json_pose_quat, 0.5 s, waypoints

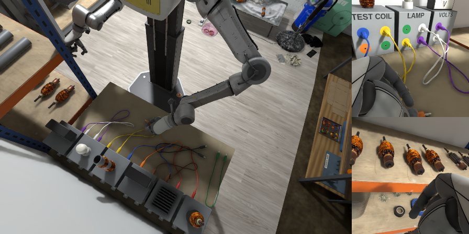R 327 -329 847, 12 17 -98, 82 -57 0, 13, tips 16 30 122, 18 72 124, 7 47 80, -11 44 71. L 472 256 829, -14 -61 -78, -97 22 0, 0, tips 18 -40 121, 20 -61 121, 7 -47 78, -11 -44 70. Base. Camera 739 484 1720, -38 -13 -92, -49 87 8
{"right": {"position": [0.327, -0.329, 0.847], "rotation": [0.047, -0.881, -0.462, -0.093], "gripper": 0.013, "thumb": [0.016, 0.030, 0.122], "index": [0.018, 0.072, 0.124], "middle": [0.007, 0.047, 0.080], "ring": [-0.011, 0.044, 0.071]}, "left": {"position": [0.472, 0.256, 0.829], "rotation": [0.261, 0.587, -0.738, 0.207], "gripper": 0.000, "thumb": [0.018, -0.040, 0.121], "index": [0.020, -0.061, 0.121], "middle": [0.007, -0.047, 0.078], "ring": [-0.011, -0.044, 0.070]}, "base": [0.000, 0.000, 0.000]}

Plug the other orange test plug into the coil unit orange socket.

{"right": {"gripper": 0.014, "thumb": [0.017, 0.029, 0.122], "middle": [0.007, 0.047, 0.079], "ring": [-0.011, 0.044, 0.069]}, "left": {"position": [0.470, 0.248, 0.804], "rotation": [0.262, 0.585, -0.739, 0.208], "gripper": 0.006, "thumb": [0.017, -0.035, 0.122], "index": [0.019, -0.066, 0.124], "middle": [0.006, -0.047, 0.081], "ring": [-0.011, -0.043, 0.071]}, "base": [0.000, 0.000, 0.001]}
